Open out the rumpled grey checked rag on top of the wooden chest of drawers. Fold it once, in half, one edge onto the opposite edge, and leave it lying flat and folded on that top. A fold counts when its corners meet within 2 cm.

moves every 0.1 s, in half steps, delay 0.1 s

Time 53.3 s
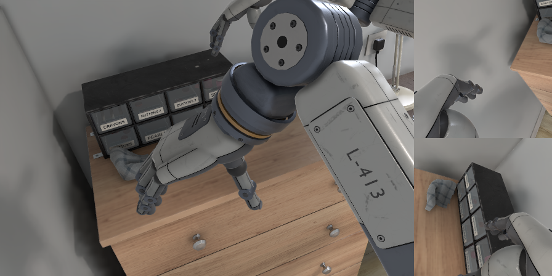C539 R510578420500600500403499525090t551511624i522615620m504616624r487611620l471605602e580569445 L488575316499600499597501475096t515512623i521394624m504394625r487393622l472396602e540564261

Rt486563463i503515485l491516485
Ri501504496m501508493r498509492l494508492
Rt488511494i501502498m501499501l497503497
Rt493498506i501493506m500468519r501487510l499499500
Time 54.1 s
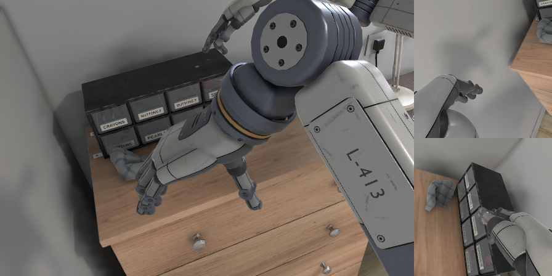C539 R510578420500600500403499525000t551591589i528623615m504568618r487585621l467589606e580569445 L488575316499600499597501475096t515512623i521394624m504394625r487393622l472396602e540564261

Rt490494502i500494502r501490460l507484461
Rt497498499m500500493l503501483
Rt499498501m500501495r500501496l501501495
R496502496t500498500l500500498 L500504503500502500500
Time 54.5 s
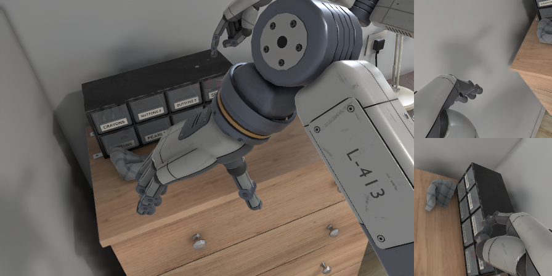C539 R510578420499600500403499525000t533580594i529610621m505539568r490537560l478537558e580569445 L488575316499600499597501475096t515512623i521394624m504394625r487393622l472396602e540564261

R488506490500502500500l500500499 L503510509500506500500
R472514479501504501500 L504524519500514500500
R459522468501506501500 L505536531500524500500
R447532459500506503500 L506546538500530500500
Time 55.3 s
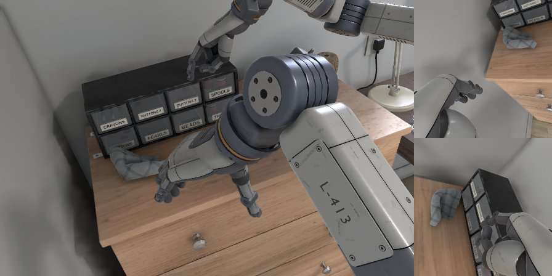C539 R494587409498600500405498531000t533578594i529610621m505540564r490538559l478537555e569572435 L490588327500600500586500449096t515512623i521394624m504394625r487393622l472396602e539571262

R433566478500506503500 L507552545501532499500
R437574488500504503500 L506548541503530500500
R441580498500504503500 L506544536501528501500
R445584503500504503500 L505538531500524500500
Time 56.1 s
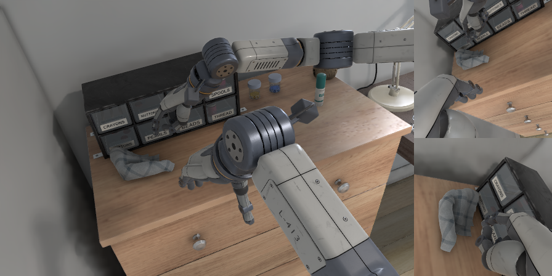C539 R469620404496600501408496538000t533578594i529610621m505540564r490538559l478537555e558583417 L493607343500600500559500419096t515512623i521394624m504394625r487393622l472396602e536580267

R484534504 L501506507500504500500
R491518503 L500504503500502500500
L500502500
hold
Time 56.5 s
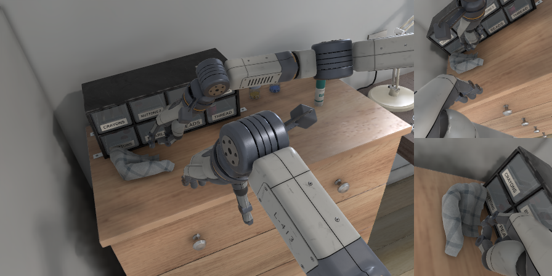C539 R465628405496600502408495538000t533578594i529610621m505540564r490538559l478537555e556585412 L493609344500600500555500417096t515512623i521394624m504394625r487393622l472396602e536581268

R501500501
hold
hold
R499504499
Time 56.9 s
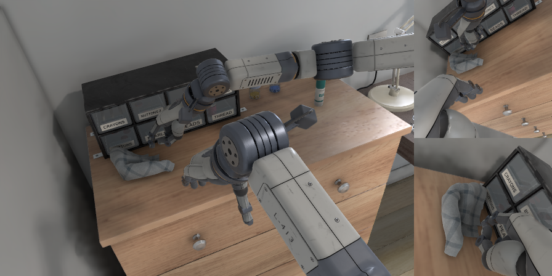C539 R465628405496600502408495538000t533578594i529610621m505540564r490538559l478537555e556585413 L493609344500600500555500417096t515512623i521394624m504394625r487393622l472396602e536581268

R496512498501502501500
R496522498
R496528498
R499530499
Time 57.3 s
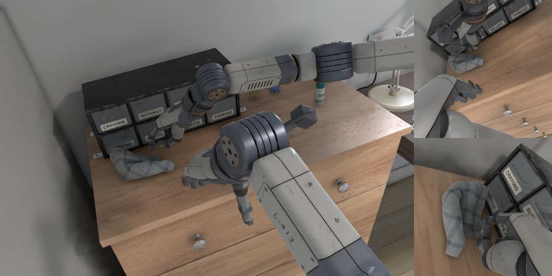C539 R464630405495600503408494539000t533578594i529610621m505540564r490538559l478537555e556586411 L493609344500600500555500417096t515512623i521394624m504394625r487393622l472396602e536581268

R500526500
R500518500e500502500
R500512500e500498500 Le497494497
hold
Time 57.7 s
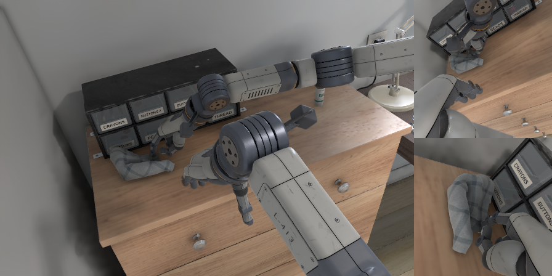C539 R464636405495600503408494539000t533578594i529610621m505540564r490538559l478537555e556588410 L493609344500600500555500417096t515512623i521394624m504394625r487393622l472396602e536581268

hold
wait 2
R500502500
R499504501
R497506500
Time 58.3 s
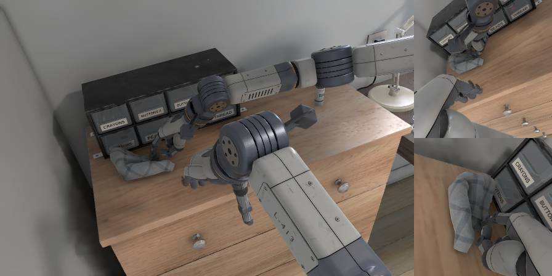C539 R464637405495600503408494539000t533578594i529610621m505540564r490538559l478537555e556588410 L493609344500600500555500417096t515512623i521394624m504394625r487393622l472396602e536581268

R499504499
R499504499
R500504500
hold
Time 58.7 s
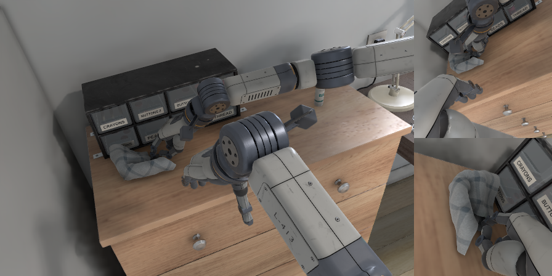C539 R464638405495600503408494539000t533578594i529610621m505540564r490538559l478537555e556588410 L493609344500600500555500417096t515512623i521394624m504394625r487393622l472396602e536581268

hold
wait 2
R499502501
R499504501
R500504500
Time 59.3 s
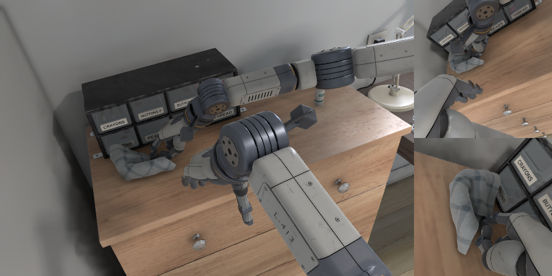C539 R464638405495600503408494539000t533578594i529610621m505540564r490538559l478537555e556589409 L493609344500600500555500417096t515512623i521394624m504394625r487393622l472396602e536581268

R500504500
R500506500
R499506499
Ri500500501
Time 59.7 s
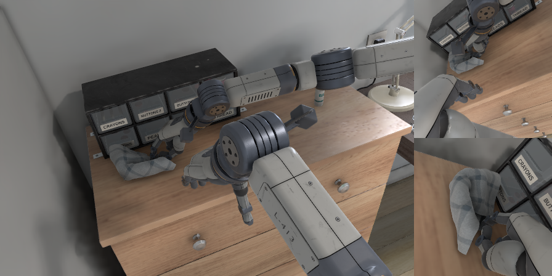C539 R464639405495600503408494539000t533578594i529610621m505540564r490538559l478537555e556589409 L493609344500600500555500417096t515512623i521394624m504394625r487393622l472396602e536581268

hold
hold
hold
R503506503i500498501
R507506502
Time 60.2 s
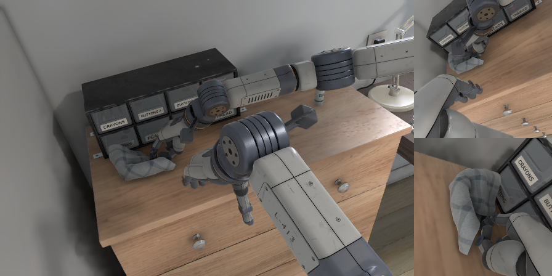C539 R463639405494600503408493539000t533578594i529611621m505540564r490538559l478537555e556589409 L493609344500600500555500417096t515512623i521394624m504394625r487393622l472396602e536581268

R514506503
R525506506
R537508510i499497501
R549510511499500496500i499496501
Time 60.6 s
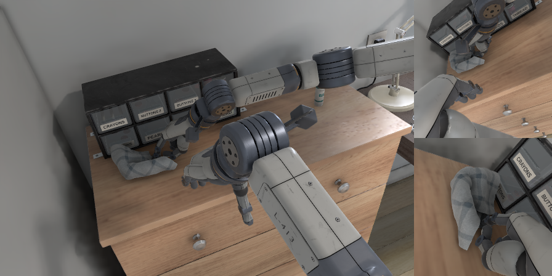C539 R467639405494600503408493538000t533578594i530612621m505540564r490538559l478537555e558590413 L493609344500600500555500417096t515512623i521394624m504394625r487393622l472396602e536581268

R559510513
R566512515499498496500i498493501
R570514516i498493502
R573514516499498493500i498493502
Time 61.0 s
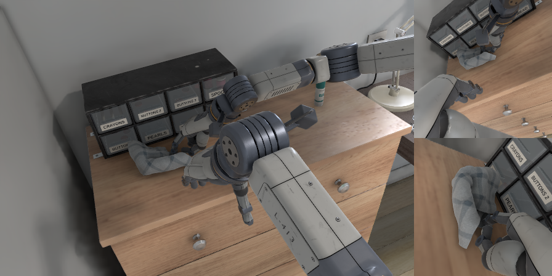C539 R479639408493600502407493537000t533578594i529612620m505540564r490538559l478537555e566595426 L493609344500600500555500417096t515512623i521394624m504394625r487393622l472396602e536581268

R574516518499496493500i498493503
R576518519i498492503
R574518521499496493500i498490504
R574518526499494493500
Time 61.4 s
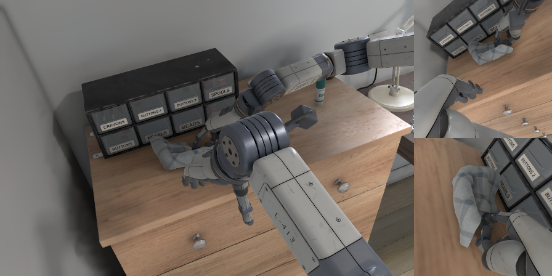C539 R494640411492600502407492535000t533578594i529614619m505540564r490538559l478537555e578597437 L493609344500600500555500417096t515512623i521394624m504394625r487393622l472396602e536581268

R574518529500494492500i498489504
R576520528499494490500i498488505
R574520521499492490500i498487505
R578520509499488490500i498489504
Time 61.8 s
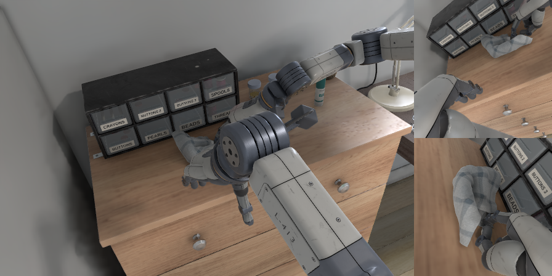C539 R508640416492600501405492530000t533578594i529615619m505540564r490538559l478537555e591596446 L493609344500600500555500417096t515512623i521394624m504394625r487393622l472396602e536581268

R579522499499486490500i498484506
R578522490499486490500i498483506
R575522484500486489500i498482506
R566522485500486489500i498480506
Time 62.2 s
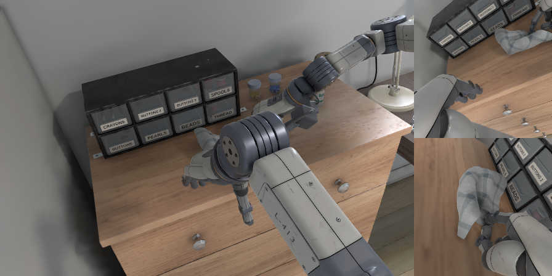C539 R521640416491600501403491521000t533578594i529616619m505540564r490538559l478537555e604593452 L493609344500600500555500417096t515512623i521394624m504394625r487393622l472396602e536581268

R554522487499488487500i498479507
R541522491499490487500i499481506
R530522494i499481506
R520522498i500479506
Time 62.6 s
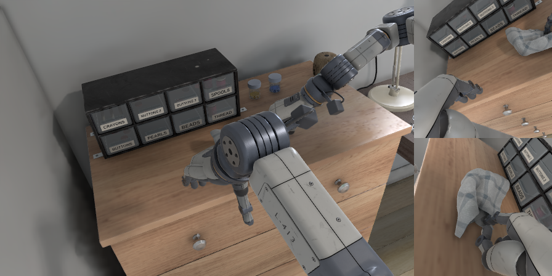C539 R531640414490600501401490512000t533578594i528613620m505540564r490538559l478537555e612590454 L493609344500600500555500417096t515512623i521394624m504394625r487393622l472396602e536581268

hold
Ri500478506
hold
R511522500499498487500i499478506
R511514503499494484500
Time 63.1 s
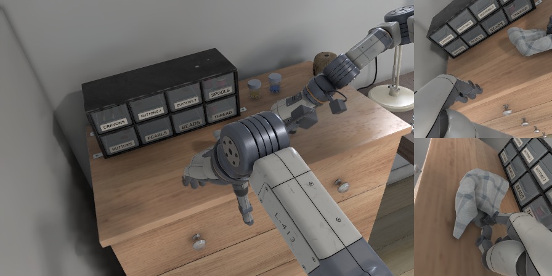C539 R532640414490600501401490512000t533578594i529611621m505540564r490538559l478537555e613589455 L493609344500600500555500417096t515512623i521394624m504394625r487393622l472396602e536581268

R508502506499488482500
R507492510499484479500
R505484511501484480500i498483503
R504482510500486486500i498492501
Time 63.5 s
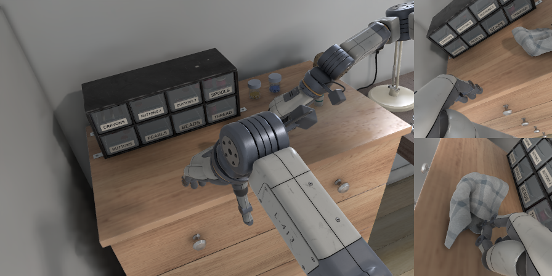C539 R533637415498600500400498503000t533578594i528596626m505540564r490538559l478537555e614587455 L493609344500600500555500417096t515512623i521394624m504394625r487393622l472396602e536581268

R501484507500490492500i499501499
R498490504i501512497
R499496501500498497500i502516496
Ri501512497
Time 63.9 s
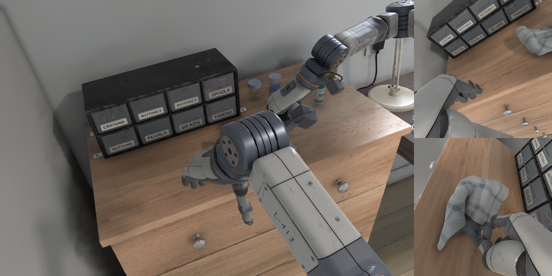C539 R533634416503600500400503497000t533578594i528597624m505540564r490538559l478537555e613585455 L493609344500600500555500417096t515512623i521394624m504394625r487393622l472396602e536581268

Ri501509498
Ri500505499
hold
hold
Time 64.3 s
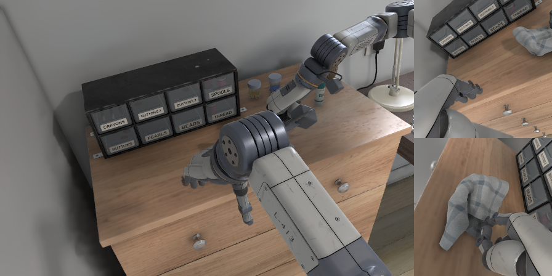C539 R533634416504600500400504497000t533578594i529610622m505540564r490538559l478537555e613585455 L493609344500600500555500417096t515512623i521394624m504394625r487393622l472396602e536581268

hold
R504488504500496503500
R510476507500492506500
R511474509500492506500
R508478509498494504500
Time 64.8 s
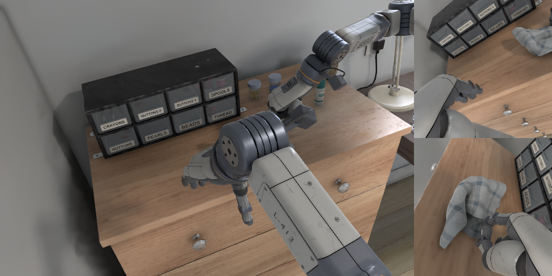C539 R534632417502600500400502494000t533578594i529610622m505540564r490538559l478537555e615583456 L493609344500600500555500417096t515512623i521394624m504394625r487393622l472396602e536581268

R504486504500496503500
hold
hold
hold
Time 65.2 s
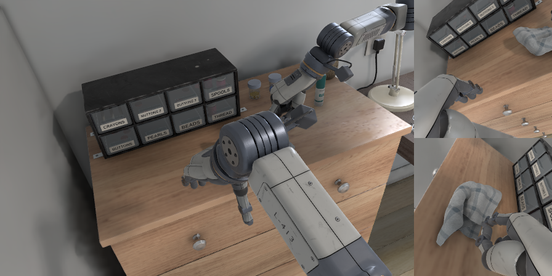C539 R535629418500600500400500491000t533578594i529610622m505540564r490538559l478537555e618581456 L493609344500600500555500417096t515512623i521394624m504394625r487393622l472396602e536581268

Rt500498502
Rt499485515i498499501m500498511r500498504l500500501
Rt493456530i495498502m500510540r500499528l502495511
Rt487429529i493496503m499541558r498526557l500506540
Rt487431516m499565548r497561557l496540552
Rt488448500m499556522r498564534l493570534
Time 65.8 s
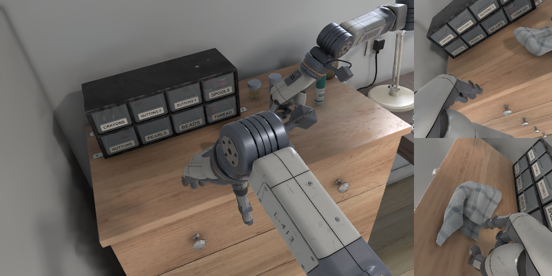C539 R535629418500600500400500491023t528540623i524609623m505548603r490536588l478531570e618581456 L493609344500600500555500417096t515512623i521394624m504394625r487393622l472396602e536581268

Rl496557510
Rt496488497m500511499r500517498l497528496
Rr500510498l499509496
Rt499502501i500497501m500498500r500501499l499496502
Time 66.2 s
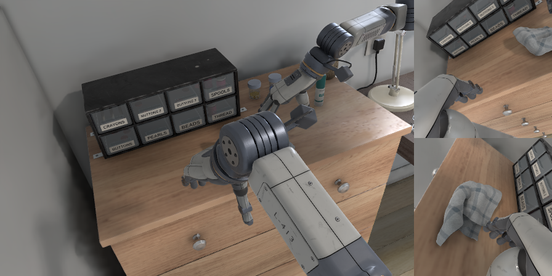C539 R535629418500600500400500491096t516489624i521606624m504604626r488600623l473598605e618581456 L493609344500600500555500417096t515512623i521394624m504394625r487393622l472396602e536581268

R499500501500498500500t499512501i500484501m500489499r500489500l499478504
R497500500500496500500m500489500
R496500498500492500500t500512501i500488500m500488500r500488500l501489502
R494500500500488500500t500507499i500489500m500488500r500489500l501496500
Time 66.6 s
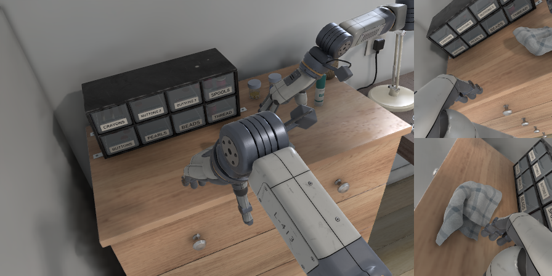C539 R535629418500600500401500490083t515496625i521592626m504596625r488594622l472581609e618581456 L493609344500600500555500417096t515512623i521394624m504394625r487393622l472396602e536581268

R494500500500488500500t500505499i500487500m500488500r500489500
R493500498500488500500t500508499i500488500m500488500r500488500l500497500
R493502498499488501500t500511500i500495500m500489500r500495500
R493502498499488501500t500511500i500496500m500495500r500495500
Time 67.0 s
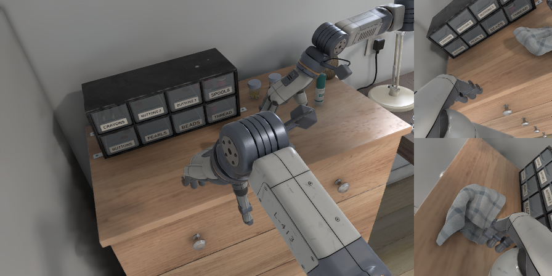C539 R533629418500600500402500481060t515506625i521578625m504582625r488581622l473577609e617582456 L493609344500600500555500417096t515512623i521394624m504394625r487393622l472396602e536581268

R494502500500488500500t500501500i500499500m500499500r500497500
R493500498500488500500t501509499i500492499m500497499
R493502498500488500500t500504500i500499500m500498500r500498500
R493502498500488500500t500505500m500498500
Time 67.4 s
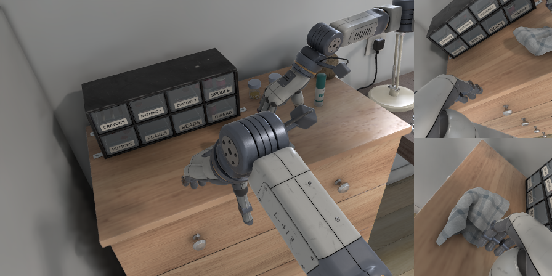C539 R532629418499600500404499472046t515514624i521574625m504577625r488576622l472577609e616582456 L493609344500600500555500417096t515512623i521394624m504394625r487393622l472396602e536581268

R492504500500488500500t500510499i500497500m500497500
R490504498500488500500t500501500i500501500m500499500
R492506497500488500500t500499500
R492506497500488500500m500501500
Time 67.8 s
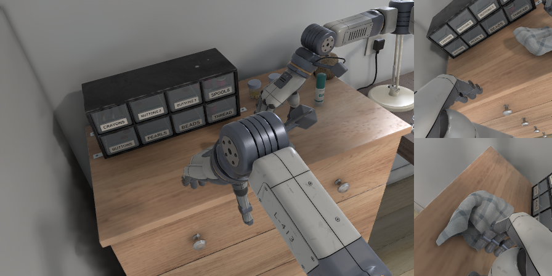C539 R530630417500600499407499463034t515524624i521571625m504573625r488575622l472577609e613584456 L493609344500600500555500417096t515512623i521394624m504394625r487393622l472396602e536581268

R489508497500488500500
R489508497500490500500
R492508497500494500500
R492510497
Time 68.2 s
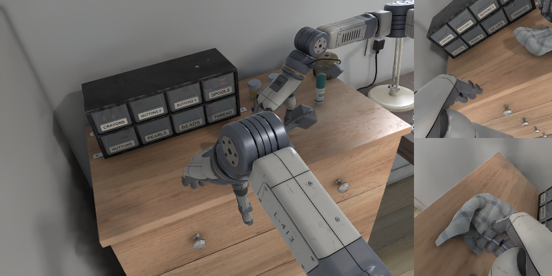C539 R528631417500600499411499455040t515520624i521574625m504574625r488575622l472577609e611585455 L493609344500600500555500417096t515512623i521394624m504394625r487393622l472396602e536581268

R492512497500498500500
R494514497
R496516498
R494514497
